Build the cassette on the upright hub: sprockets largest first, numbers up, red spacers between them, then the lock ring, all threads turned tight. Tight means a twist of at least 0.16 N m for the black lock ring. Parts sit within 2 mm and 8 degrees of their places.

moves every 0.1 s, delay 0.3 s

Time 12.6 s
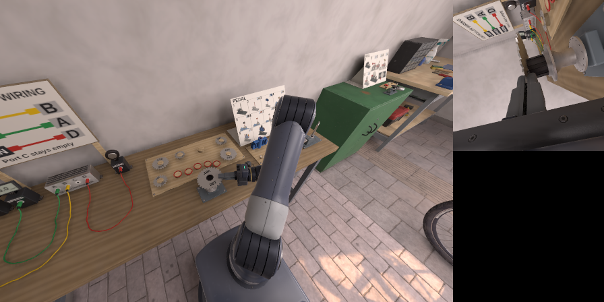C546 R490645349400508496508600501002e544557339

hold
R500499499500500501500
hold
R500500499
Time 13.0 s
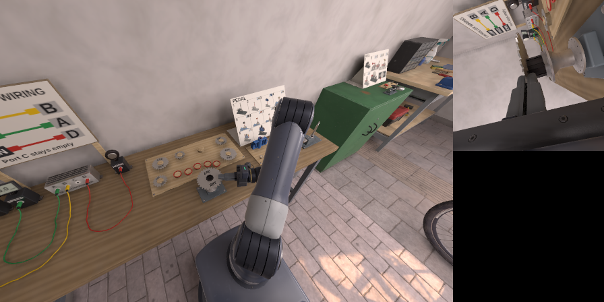C546 R490646349400505495504600501002e545559340

R500504500500499502500
R500509500500499504500
R500511499
R500511499
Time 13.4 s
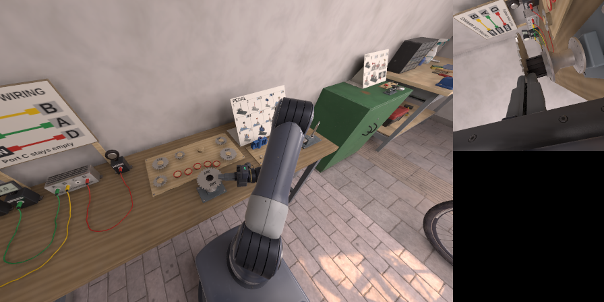C546 R490646349400504496504600501002e545560341

R500509499
R500507500
hold
hold
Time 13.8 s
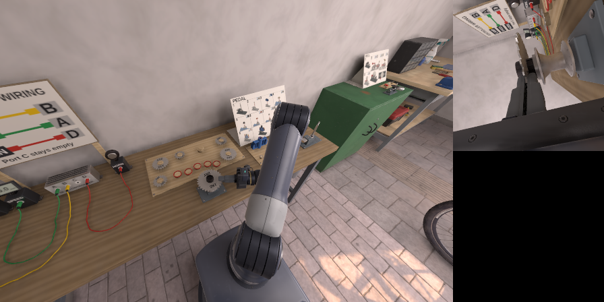C546 R490650349400501495500600501002e546566345

hold
R500500499500500500512
hold
hold
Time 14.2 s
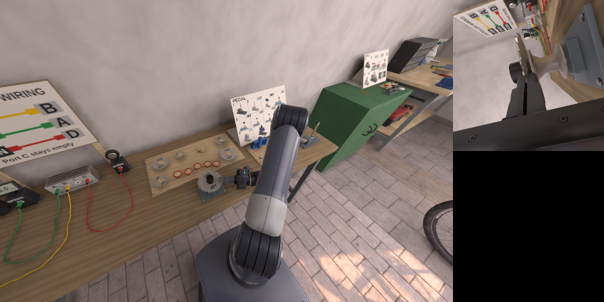C546 R490652349400501495501600501002e547568346

hold
R503499500
R508499500
R515500500
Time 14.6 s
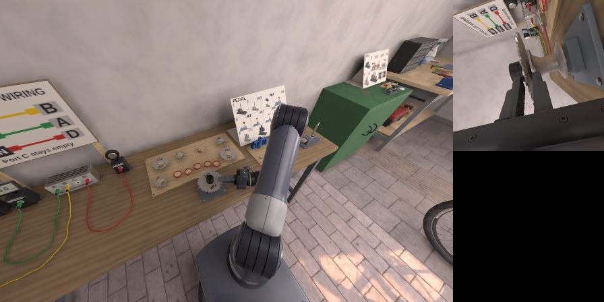C546 R490652349400501495501600501014e547568346

R521500500
R519498501501499498500
R512495502503498494500
R504492504505496489539
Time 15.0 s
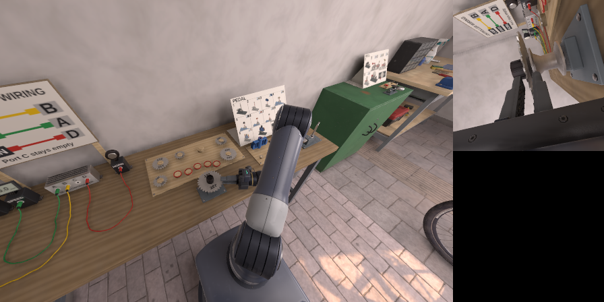C546 R494652349400501495501600501014e550568345

R500492509506494486500
R497494513507493484500
R495497515508493484500
R493499516508493484500
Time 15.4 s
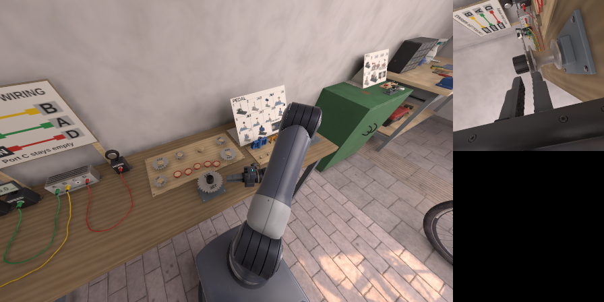C546 R499650350401510492509599505018e551562340

R492501516508493483500
R492502516508494483500
R492502516507494484500
R492503516507493484500
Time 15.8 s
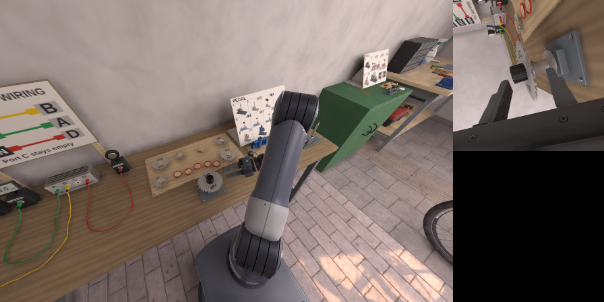C546 R497649357408534484531593519053e541551334

R493504516508493483500
R493505516508493483500
R493505516508493484500
R493505517508494484500
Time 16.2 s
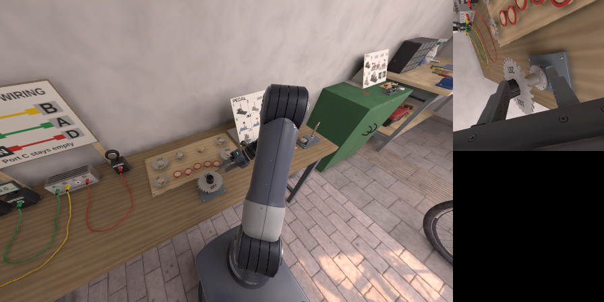C546 R494650364421558480551580533053e531546330

R493506517508494483500
R493506516508493483500
R493507516508493484500
R494508516508493484500
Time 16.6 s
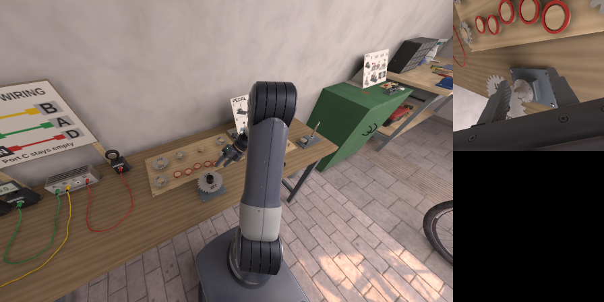C546 R491652372440578482564561547053e523543327

R494508516507494483500
R494509515507494483500
R495511515508493484500
R496512513508493485500
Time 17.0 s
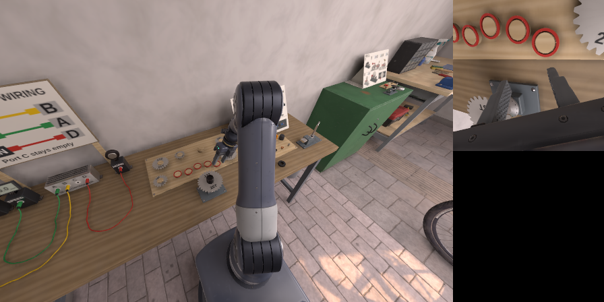C546 R487655379463592487571537560053e515543327

R498512510507494486500
R499511507505496489500
R501508503504497493500
R502504500503498496500
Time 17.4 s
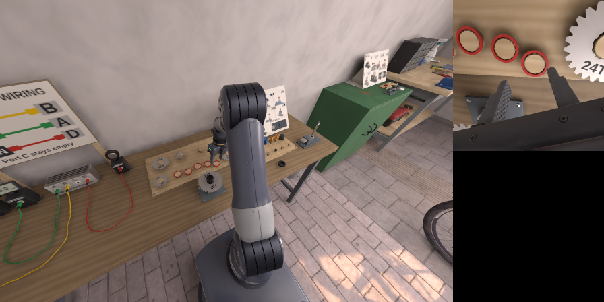C546 R485660386487599495570513570053e507545328

R501501499501499498500
hold
hold
hold
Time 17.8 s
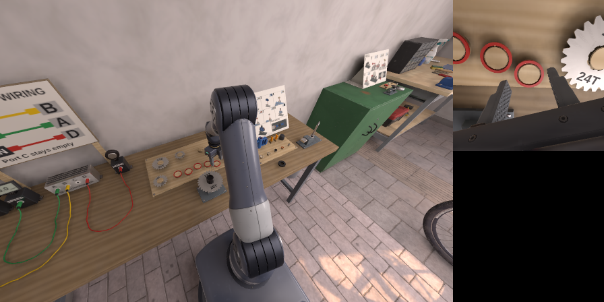C546 R485664388500600501568499574053e503546329

R501506500
R501512500
R501512500
R501507500
